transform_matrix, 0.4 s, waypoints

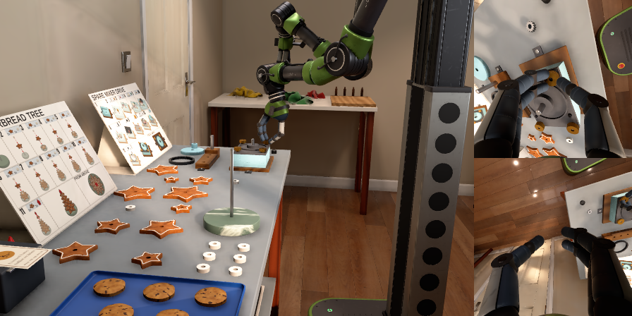R 346 -427 1163, 3 -4 -100, 29 96 -3, 27, tips 0 -23 145, 12 21 146, -12 21 146. L 411 -165 939, 25 -18 -95, -78 54 -31, 11, tips 0 14 145, 12 -14 147, -12 -14 147. Base. Camera 445 1555 1302, 4 -97 -25, -100 -5 1
right matrix: -0.957 0.289 0.029 0.346 0.288 0.957 -0.039 -0.427 -0.039 -0.029 -0.999 1.163; gripper: 0.027; thumb: 0.000 -0.023 0.145; index: 0.012 0.021 0.146; middle: -0.012 0.021 0.146
left matrix: -0.571 -0.781 0.253 0.411 -0.821 0.541 -0.183 -0.165 0.007 -0.312 -0.950 0.939; gripper: 0.011; thumb: 0.000 0.014 0.145; index: 0.012 -0.014 0.147; middle: -0.012 -0.014 0.147
base: 0.000 0.000 0.000

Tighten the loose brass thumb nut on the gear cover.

left matrix: -0.986 0.158 -0.048 0.417 0.165 0.942 -0.292 -0.162 0.000 -0.296 -0.955 0.939; gripper: 0.000; thumb: 0.000 0.005 0.141; index: 0.012 -0.006 0.143; middle: -0.012 -0.006 0.143
base: 0.000 0.000 -0.001
